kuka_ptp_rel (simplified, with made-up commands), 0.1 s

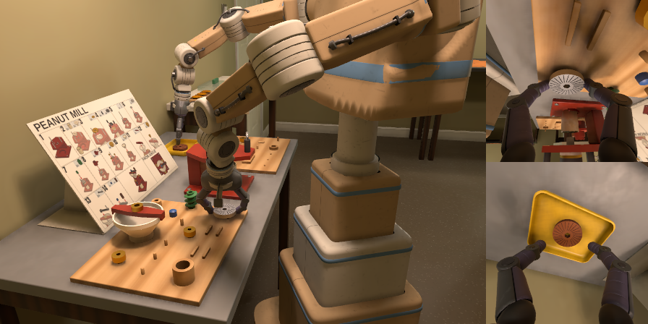R joints 82 50 -116 57 -50 8 21, 455 -518 51, 15 -3 -99, 12 99 -1, 69, tips 0 -43 146, 0 43 147. L joints 77 13 -115 78 -39 6 -36, 369 43 31, -8 -41 -91, 98 -21 0, 50, tips 0 33 145, 0 -34 146. Torso joints 523. Base. Camera 475 847 478, -18 -91 -37, -98 20 -2

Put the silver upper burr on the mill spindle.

R: PTP_REL {A1 1.30, A2 0.62, A3 0.19, A4 0.88, A5 -1.30, A6 -0.13, A7 -0.14}
R: GRIP(68.2)
L: PTP_REL {A1 0.37, A2 0.19, A3 0.19, A4 0.55, A5 -0.29, A6 -0.05, A7 0.29}
L: GRIP(35.4)
